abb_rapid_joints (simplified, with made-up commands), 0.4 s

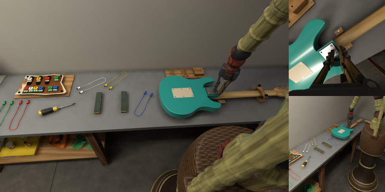R joints 18 21 42 94 0 23 -166, 511 -154 103, 0 0 -100, -53 -85 0, 18. Torso joints 392. Base. Camera -89 362 832, 62 -7 -78, -7 -100 3
MoveAbsJ [18.0,21.2,41.8,93.7,0.5,23.4,-166.3], v10, fine, tool0;
g_MoveTo 17.6;
Set_torso [391.5];
Set_base [0.0,0.0,0.0];

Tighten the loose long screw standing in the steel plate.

MoveAbsJ [18.0,21.1,41.8,93.7,0.4,23.4,-166.5], v10, fine, tool0;
g_MoveTo 0.0;
Set_base [0.2,-0.2,0.0];
